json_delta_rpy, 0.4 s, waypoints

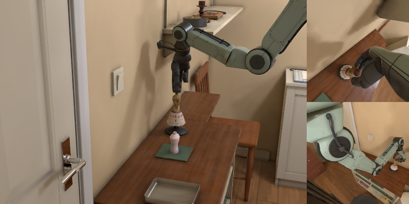R 623 -140 211, -8 33 -94, 21 -92 -34, 38, tips 19 27 149, 31 84 150, 8 85 150, -13 49 79. Camera 219 1504 713, 28 -90 -32, -95 -30 1

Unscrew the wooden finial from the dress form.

{"arm": {"position": {"x": -2.5, "y": 0.6, "z": -0.5}, "rotation": {"roll": -0.1, "pitch": 0.0, "yaw": 0.0}, "thumb": {"thumb_x": 0.2, "thumb_y": 0.1, "thumb_z": 0.0}, "index": {"index_x": -0.4, "index_y": 0.3, "index_z": 0.7}, "middle": {"middle_x": 0.1, "middle_y": 0.3, "middle_z": 0.1}, "ring": {"ring_x": 0.0, "ring_y": 0.1, "ring_z": -0.4}}}
